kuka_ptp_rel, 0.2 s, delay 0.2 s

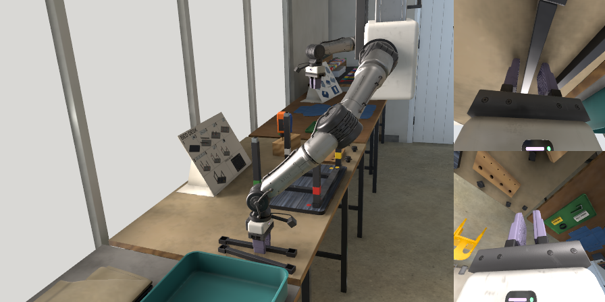R joints 58 89 -63 134 86 -87 -1, 330 -400 346, 0 0 -100, 72 -70 0, 16. L joints 34 67 -75 65 87 -48 -12, 382 615 14, 0 0 -100, 13 99 0, 34. Torso joints 469. Base. Camera 63 1776 754, 32 -89 -32, -95 -31 -8

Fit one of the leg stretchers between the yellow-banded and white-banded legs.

L: GRIP(2.2)
